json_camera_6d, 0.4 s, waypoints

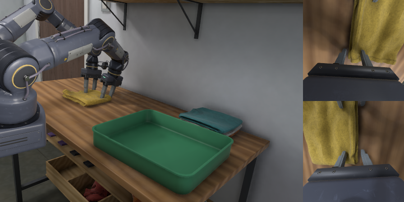R -236 -24 1250, -35 89 30, 58 -4 82, 46. L -343 -57 1332, -13 98 14, -58 4 -82, 45. Base. Camera 392, 8 -95 -30
{"right": {"position": [-0.236, -0.024, 1.250], "rotation": [-0.736, -0.460, 0.497, 0.577, -0.041, 0.816], "gripper": 0.046}, "left": {"position": [-0.343, -0.057, 1.332], "rotation": [0.807, 0.189, -0.560, -0.576, 0.042, -0.816], "gripper": 0.045}, "base": [0.000, 0.000, 0.000]}

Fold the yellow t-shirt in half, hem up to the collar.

{"right": {"position": [-0.237, -0.020, 1.251], "rotation": [-0.736, -0.459, 0.497, 0.577, -0.042, 0.816], "gripper": 0.041}, "left": {"position": [-0.343, -0.054, 1.333], "rotation": [0.802, 0.190, -0.566, -0.583, 0.040, -0.812], "gripper": 0.041}, "base": [0.000, 0.000, 0.000]}
